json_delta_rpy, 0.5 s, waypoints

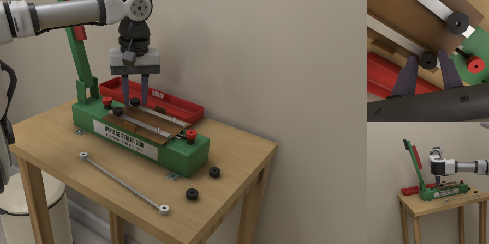R 747 104 98, 0 0 -100, -62 78 0, 31. Base. Camera 76 -327 487, 79 36 -49, 43 -90 5

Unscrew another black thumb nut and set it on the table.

{"arm": {"position": {"x": -0.2, "y": 0.6, "z": -0.9}, "rotation": {"roll": -0.1, "pitch": -0.1, "yaw": -51.7}}, "base": {"forward": 0.0, "left": 0.2, "turn_left": 0.0}}
